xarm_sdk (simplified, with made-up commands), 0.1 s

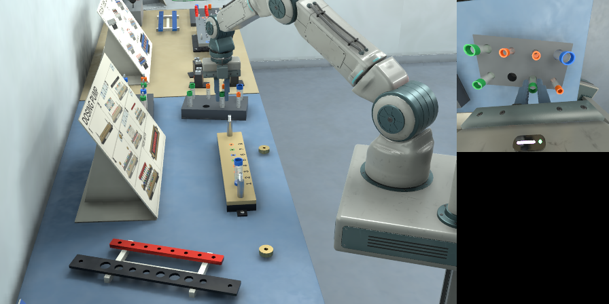R 599 -367 68, 0 -1 -100, -93 -36 0, 16. Base. Camera 64 1327 844, 26 -84 -48, -96 -29 -1
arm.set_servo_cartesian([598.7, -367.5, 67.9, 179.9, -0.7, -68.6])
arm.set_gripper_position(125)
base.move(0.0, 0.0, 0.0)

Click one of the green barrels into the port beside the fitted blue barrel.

arm.set_servo_cartesian([598.7, -367.5, 72.3, 179.9, -0.7, -68.6])
arm.set_gripper_position(1)
